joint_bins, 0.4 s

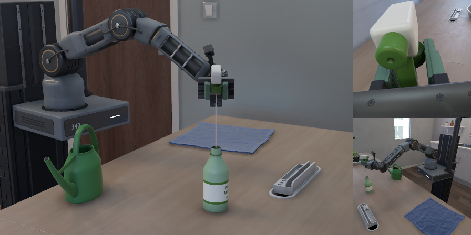R joints -10 60 64 -110 69 129, 755 -46 313, 62 -79 7, -79 -62 0, 31. Torso joints 519. Camera 1535 -1066 567, -65 72 -24, 75 66 -1

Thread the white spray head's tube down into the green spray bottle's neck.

128 144 123 124 132 139 69 128
